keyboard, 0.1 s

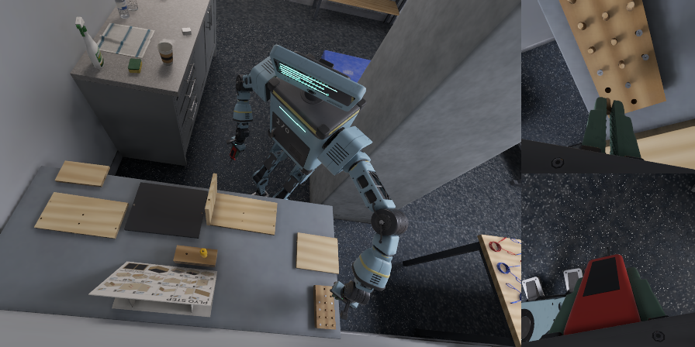R 42 1510 987, -19 97 -17, -64 1 77, 42. L 537 1206 55, 1 100 -1, -80 1 60, 6. Base. Camera 2058, 13 87 48, 99 -15 0

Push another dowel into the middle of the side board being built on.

R> x10 L> k2 e3 x6
